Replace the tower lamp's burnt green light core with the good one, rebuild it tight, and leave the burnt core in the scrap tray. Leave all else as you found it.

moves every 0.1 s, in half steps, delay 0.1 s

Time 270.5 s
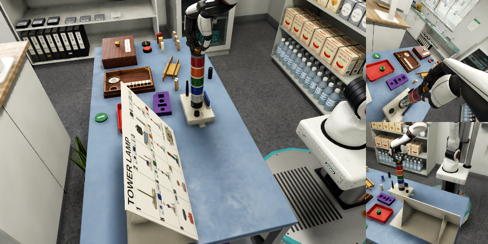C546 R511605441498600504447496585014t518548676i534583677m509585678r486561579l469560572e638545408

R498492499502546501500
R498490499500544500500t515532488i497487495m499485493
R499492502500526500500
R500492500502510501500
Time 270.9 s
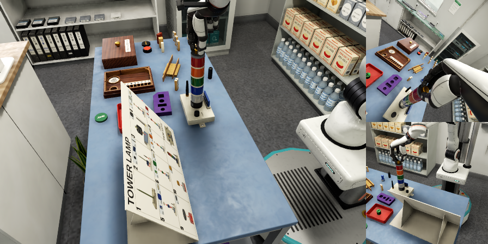C546 R511605441499600504475496597015t518548676i533582677m508586678r486561579l469560572e629547408

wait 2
R500490500t512524492i498490496m500488494
Rt504508498i499497499m500496498
Rt500499500i500501500m500501500
R502488501t500499500i500502500m500501500
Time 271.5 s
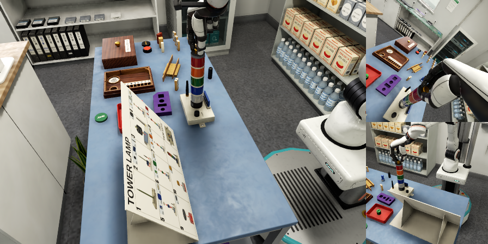C546 R511605441499600504477496597015t518548676i534583677m508586678r486561579l469560572e627547407

R502490501t500498500i500502500m500501500
Rt500499500i500502500m500502500
Rt501494499i500506500m500505499r500499502l500499502
R502496501t502490500i500511501m500510500r500500505
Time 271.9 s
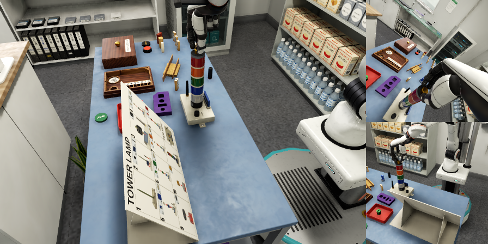C546 R511603441499600505477495597021t518545677i534586677m508589678r486561579l469560572e627547407

R502474501t502486500i500516500m500514500r500498505l501497507
R507452498t502484500i500518500m501517500r500497509l502496506
R529442496t502485500i500516500m501515500l501498507
R554442492m500508500r499501505l501499505
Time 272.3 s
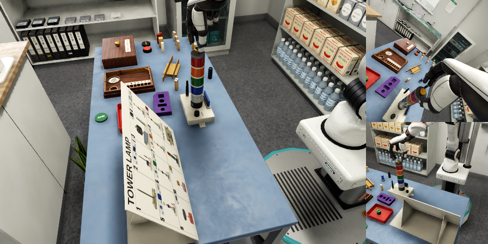C546 R511598441499600505477495597051t520531676i534602678m508604678r486559586l469556578e627547407

R575446487m500503500r500500503l500501504
R585454484r500500503l500500503
R573466486r500499502
R557476491
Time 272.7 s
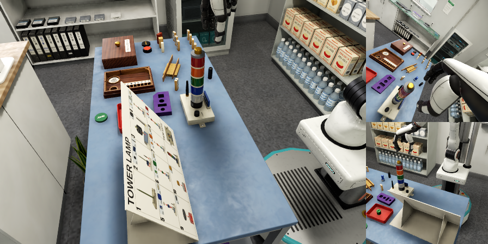C546 R525587439498600505477495597069t521521676i534612678m509612678r486558592l469556584e640545407

R529488496l501500500
hold
R500502500
hold
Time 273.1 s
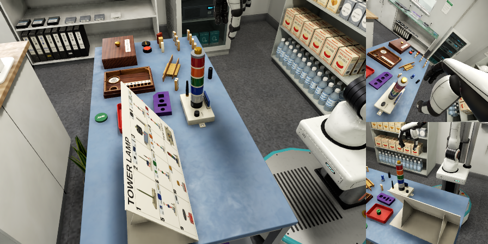C546 R533584437498600505477495597070t521521676i534612678m509612678r486558593l470555585e647544407

hold
R502498501
hold
hold
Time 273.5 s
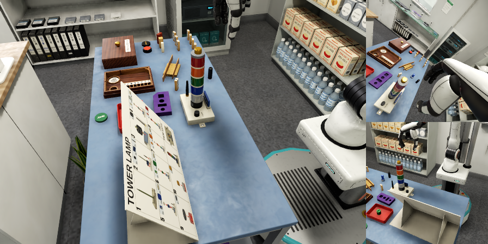C546 R533584437499600505477495597070t521521676i534612678m509612678r486558593l470555585e646544407

hold
hold
hold
hold
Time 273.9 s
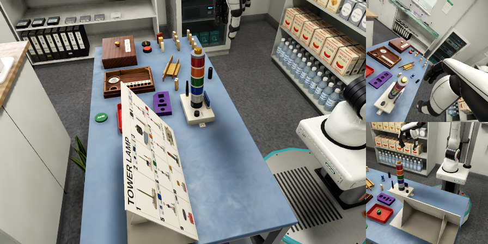C546 R533584437499600505477495597070t521521676i534612678m509612678r486558593l470555585e646544407

done
